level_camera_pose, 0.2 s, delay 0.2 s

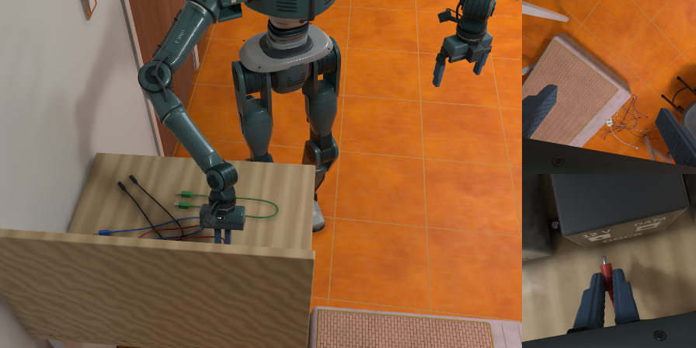R -130 1293 820, -4 91 -42, -100 0 9, 11. L 480 1004 1150, 0 100 0, 93 0 36, 110. Base. Camera 2162, -2 77 64, 100 2 0
R468823455496591458400500509011 L620751538500600500593500536110 B500500500

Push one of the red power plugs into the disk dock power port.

R467823452496591458400500510000
